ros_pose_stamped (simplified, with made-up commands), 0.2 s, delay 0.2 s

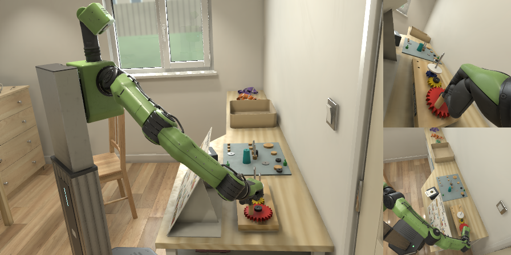R 272 -656 101, 31 15 -94, 93 14 33, 0, tips 21 44 80, 18 46 124, 6 44 74, -10 40 66. Base. Camera -492 -1329 737, 58 75 -32, 77 -63 -6
pose: {position: {x: 0.2719, y: -0.6557, z: 0.1009}, orientation: {x: 0.636, y: 0.752, z: 0.158, w: 0.072}}
gripper: {position: 0.0000}
thumb: {thumb_x: 0.0207, thumb_y: 0.0437, thumb_z: 0.0804}
index: {index_x: 0.0177, index_y: 0.0455, index_z: 0.1237}
middle: {middle_x: 0.0059, middle_y: 0.0439, middle_z: 0.0741}
ring: {ring_x: -0.0099, ring_y: 0.0398, ring_z: 0.0662}
base: {forward: 0.0000, left: 0.0000, turn_left: 0.000}

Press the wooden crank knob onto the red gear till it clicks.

pose: {position: {x: 0.2702, y: -0.6556, z: 0.0958}, orientation: {x: 0.646, y: 0.743, z: 0.158, w: 0.077}}
thumb: {thumb_x: 0.0207, thumb_y: 0.0441, thumb_z: 0.0804}
index: {index_x: 0.0169, index_y: 0.0480, index_z: 0.1244}
middle: {middle_x: 0.0059, middle_y: 0.0439, middle_z: 0.0740}
ring: {ring_x: -0.0100, ring_y: 0.0398, ring_z: 0.0661}
